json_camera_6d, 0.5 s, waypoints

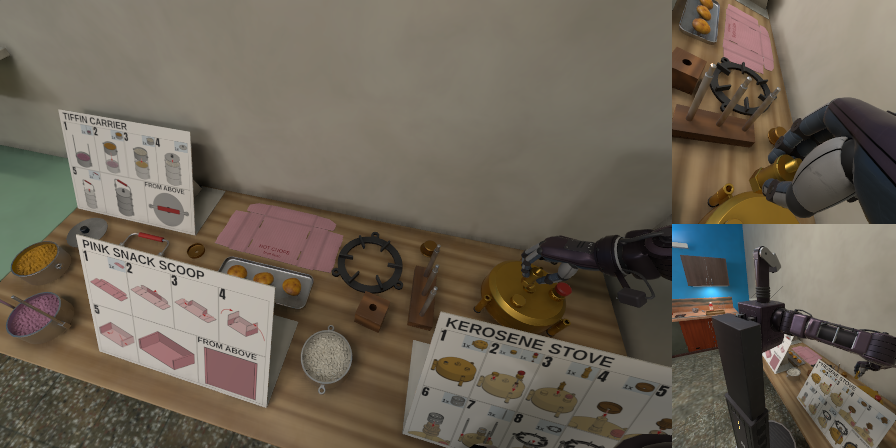R 382 99 601, -10 63 77, -68 -60 41, 11, tips 12 28 104, 19 52 105, 5 52 105, -9 36 47, -18 35 43. Base. Camera 757, 0 -62 -78
{"arm": {"position": [0.382, 0.099, 0.601], "rotation": [-0.724, 0.486, -0.489, -0.683, -0.603, 0.411], "gripper": 0.011, "thumb": [0.012, 0.028, 0.104], "index": [0.019, 0.052, 0.105], "middle": [0.005, 0.052, 0.105], "ring": [-0.009, 0.036, 0.047], "little": [-0.018, 0.035, 0.043]}, "base": [0.000, 0.000, 0.000]}

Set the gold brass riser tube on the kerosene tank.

{"arm": {"position": [0.382, 0.099, 0.601], "rotation": [-0.724, 0.486, -0.489, -0.683, -0.603, 0.412], "gripper": 0.000, "thumb": [0.012, 0.039, 0.100], "index": [0.019, 0.046, 0.103], "middle": [0.005, 0.046, 0.103], "ring": [-0.009, 0.036, 0.047], "little": [-0.018, 0.034, 0.044]}, "base": [0.000, -0.071, -0.001]}
